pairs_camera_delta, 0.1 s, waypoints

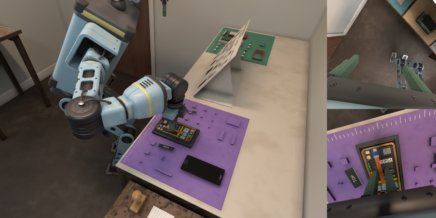R 39 71 884, 0 74 68, 45 -60 66, 17. L 5 -630 1393, 0 74 68, 1 68 -74, 110. Base. Camera 689, 0 -74 -68

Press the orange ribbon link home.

R: position x=+5 y=-5 z=+8 rotation rx=-0.2 ry=+0.3 rz=+0.3 | L: position x=+0 y=+0 z=+0 | base forward=+0 left=+0 turn_left=+0.0
